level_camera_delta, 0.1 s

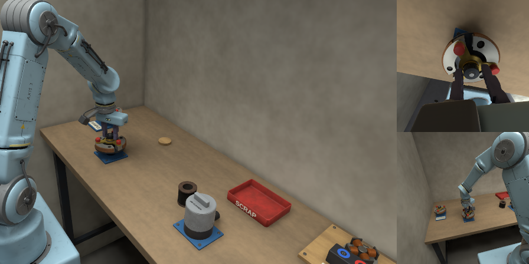R -278 546 997, 0 100 0, 95 0 -32, 32. Camera 633, 4 46 89, 100 -9 0

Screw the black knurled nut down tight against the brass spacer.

R499500493500446500500
